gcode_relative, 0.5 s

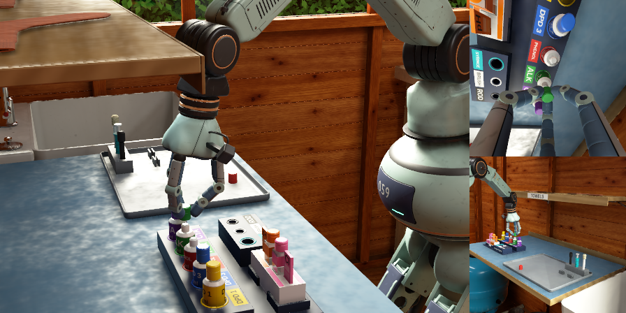R 579 234 113, 17 0 -99, 96 -23 16, 14, tips 0 -16 147, 13 7 147, -14 7 146. Base. Camera 778 1164 512, -27 -91 -32, -96 29 -1

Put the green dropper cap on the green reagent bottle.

G91 G1 X-0.1 Y0.6 Z-16.1 A1.0 B0.7 C0.0 S0.0
